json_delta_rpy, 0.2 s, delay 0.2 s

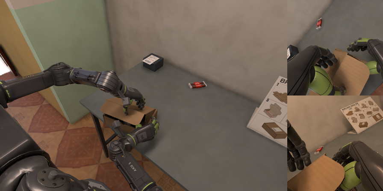R 499 -160 116, 81 44 -39, 55 -79 26, 32, tips 12 20 124, 21 67 126, 4 67 125, -12 67 122, -27 69 109. L 470 -100 173, -6 2 -100, -95 31 6, 60, tips 14 -8 124, 21 -83 125, 4 -83 125, -12 -84 122, -27 -86 109. Base. Camera 92 -444 759, 57 44 -70, 61 -79 0

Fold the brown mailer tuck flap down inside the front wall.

{"right": {"position": {"x": -20.0, "y": -11.9, "z": 1.0}, "grip": 0.32, "thumb": {"thumb_x": 1.3, "thumb_y": 4.2, "thumb_z": 1.0}}, "left": {"grip": 0.58}}
